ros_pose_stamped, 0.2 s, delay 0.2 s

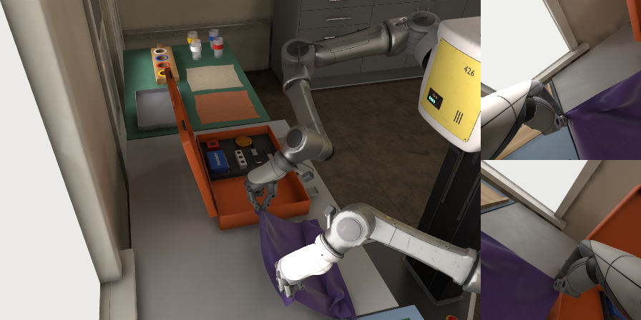R 682 41 124, 0 -1 -100, 99 -12 0, 0, tips 17 40 135, 19 53 134, 7 49 67, -11 47 60. L 690 316 125, 0 -2 -100, -100 0 0, 0, tips 18 -47 134, 18 -58 135, 7 -49 68, -11 -47 60. Base. Camera 943 821 938, -20 -76 -62, -97 25 0
right_pose: {position: {x: 0.6820, y: 0.0406, z: 0.1239}, orientation: {x: 0.749, y: 0.662, z: -0.004, w: 0.004}}
right_gripper: {position: 0.0000}
right_thumb: {thumb_x: 0.0167, thumb_y: 0.0401, thumb_z: 0.1350}
right_index: {index_x: 0.0186, index_y: 0.0533, index_z: 0.1344}
right_middle: {middle_x: 0.0071, middle_y: 0.0492, middle_z: 0.0671}
right_ring: {ring_x: -0.0111, ring_y: 0.0469, ring_z: 0.0595}
left_pose: {position: {x: 0.6895, y: 0.3159, z: 0.1253}, orientation: {x: 0.706, y: -0.708, z: 0.006, w: 0.006}}
left_gripper: {position: 0.0000}
left_thumb: {thumb_x: 0.0180, thumb_y: -0.0469, thumb_z: 0.1337}
left_index: {index_x: 0.0177, index_y: -0.0584, index_z: 0.1355}
left_middle: {middle_x: 0.0071, middle_y: -0.0486, middle_z: 0.0680}
left_ring: {ring_x: -0.0106, ring_y: -0.0471, ring_z: 0.0602}
base: {forward: 0.0000, left: 0.0000, turn_left: 0.000}

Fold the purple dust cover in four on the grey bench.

right_pose: {position: {x: 0.6960, y: 0.0409, z: 0.2214}, orientation: {x: 0.736, y: 0.677, z: -0.016, w: 0.014}}
right_thumb: {thumb_x: 0.0187, thumb_y: 0.0631, thumb_z: 0.1260}
right_index: {index_x: 0.0220, index_y: 0.0358, index_z: 0.1263}
right_middle: {middle_x: 0.0071, middle_y: 0.0488, middle_z: 0.0675}
right_ring: {ring_x: -0.0111, ring_y: 0.0469, ring_z: 0.0605}
left_pose: {position: {x: 0.7014, y: 0.3169, z: 0.2227}, orientation: {x: 0.705, y: -0.709, z: 0.012, w: 0.017}}
left_thumb: {thumb_x: 0.0234, thumb_y: -0.0861, thumb_z: 0.1101}
left_index: {index_x: 0.0267, index_y: -0.0188, index_z: 0.1100}
left_middle: {middle_x: 0.0071, middle_y: -0.0480, middle_z: 0.0683}
left_ring: {ring_x: -0.0106, ring_y: -0.0471, ring_z: 0.0603}
